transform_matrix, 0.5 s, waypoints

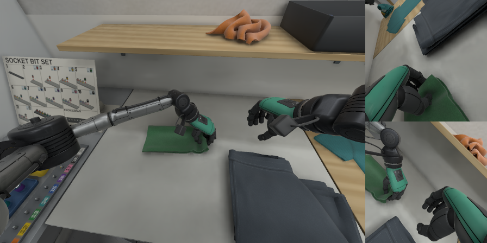R 441 -152 985, 16 6 -99, 93 34 17, 32, tips 15 23 125, 21 70 125, 4 71 125, -13 71 122, -27 72 110. L 504 -4 816, 4 9 -99, -5 99 9, 9, tips 16 -41 121, 21 -64 124, 4 -65 124, -13 -64 122, -28 -66 109. Base. Head 8 38. Camera 140 11 1296, 70 11 -71, 14 -99 -2
right matrix: -0.345 0.925 0.158 0.441 0.939 0.340 0.055 -0.152 -0.002 0.167 -0.986 0.985; gripper: 0.032; thumb: 0.015 0.023 0.125; index: 0.021 0.070 0.125; middle: 0.004 0.071 0.125; ring: -0.013 0.071 0.122; little: -0.027 0.072 0.110
left matrix: -0.998 -0.053 0.042 0.504 -0.049 0.994 0.094 -0.004 -0.047 0.091 -0.995 0.816; gripper: 0.009; thumb: 0.016 -0.041 0.121; index: 0.021 -0.064 0.124; middle: 0.004 -0.065 0.124; ring: -0.013 -0.064 0.122; little: -0.028 -0.066 0.109
base: 0.000 0.000 0.000
head: 0.140 0.662

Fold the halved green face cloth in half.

right matrix: -0.345 0.926 0.157 0.442 0.939 0.340 0.055 -0.151 -0.003 0.166 -0.986 0.984; thumb: 0.015 0.023 0.124; middle: 0.004 0.070 0.125; ring: -0.012 0.071 0.122
left matrix: -0.998 -0.053 0.038 0.504 -0.048 0.994 0.101 -0.001 -0.043 0.099 -0.994 0.810; gripper: 0.018; thumb: 0.015 -0.030 0.124; index: 0.021 -0.063 0.125; middle: 0.004 -0.064 0.125; ring: -0.013 -0.060 0.122; little: -0.028 -0.062 0.109
